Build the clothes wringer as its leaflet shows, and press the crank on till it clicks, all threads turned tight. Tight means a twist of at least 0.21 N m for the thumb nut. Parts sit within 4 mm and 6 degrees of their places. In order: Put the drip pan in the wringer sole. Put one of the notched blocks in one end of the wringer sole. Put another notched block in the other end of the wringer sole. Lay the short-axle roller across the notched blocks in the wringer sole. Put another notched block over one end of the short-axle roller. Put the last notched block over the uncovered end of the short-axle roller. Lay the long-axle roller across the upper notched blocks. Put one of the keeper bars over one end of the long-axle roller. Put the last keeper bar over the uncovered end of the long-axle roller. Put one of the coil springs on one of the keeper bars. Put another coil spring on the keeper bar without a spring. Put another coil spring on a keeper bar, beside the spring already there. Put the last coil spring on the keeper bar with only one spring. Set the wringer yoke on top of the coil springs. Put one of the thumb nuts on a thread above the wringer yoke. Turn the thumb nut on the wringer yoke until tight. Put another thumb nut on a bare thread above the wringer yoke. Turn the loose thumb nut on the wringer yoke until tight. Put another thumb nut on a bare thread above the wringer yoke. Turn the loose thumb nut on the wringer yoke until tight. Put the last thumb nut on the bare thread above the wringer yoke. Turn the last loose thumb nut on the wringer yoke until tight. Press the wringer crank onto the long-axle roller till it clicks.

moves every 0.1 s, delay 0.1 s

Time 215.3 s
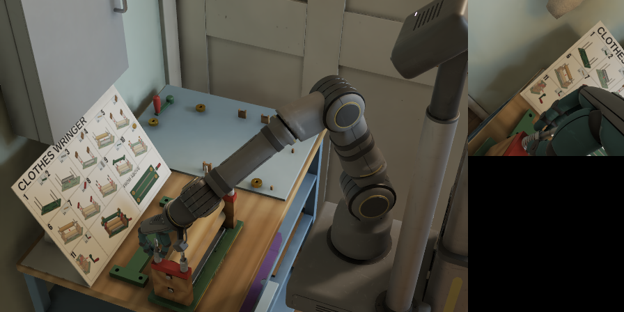C540 R457768495500600500408500539013t513525605i518551605m503552605e547688516

R513485534504500498500t500489500i500513500m500511500
R513496546505500498500t500489500i500514500m500511500
R510508555506500497500i500509500
R503521559506500497500
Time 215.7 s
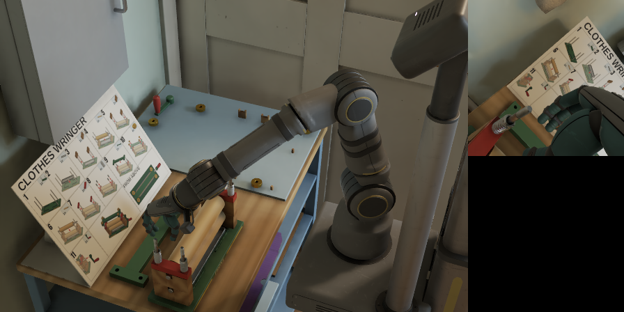C540 R461764505501600504408499539036t513515605i518564606m503563605e553686518

R495530558506500497500
R487539554506500497500
R481545548505500498500
R477551542505500498500
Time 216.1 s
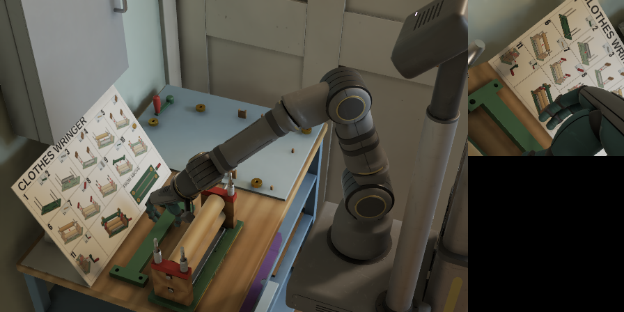C540 R459773523504599510408500539040t513513605i518566605m503565605e551687520

R475555537504500499500
R476554530504500499500
R479550523
R484539516502500500500
